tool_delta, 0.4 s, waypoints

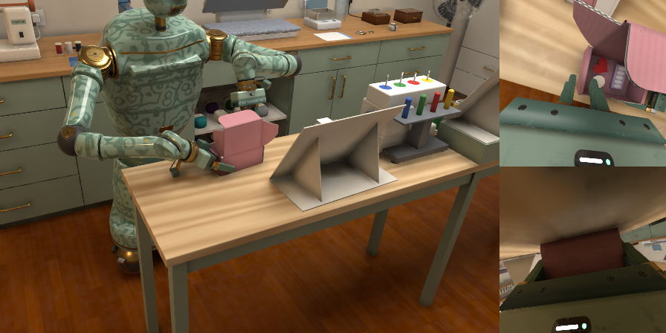R -58 734 1231, 70 51 51, -59 0 81, 105. L 40 653 1329, 18 92 -34, -81 -6 -58, 26. Base. Camera 1515, 3 52 85, 100 -5 0

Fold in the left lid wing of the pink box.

R502500501500500500494 L543444503452510489474 B500501499
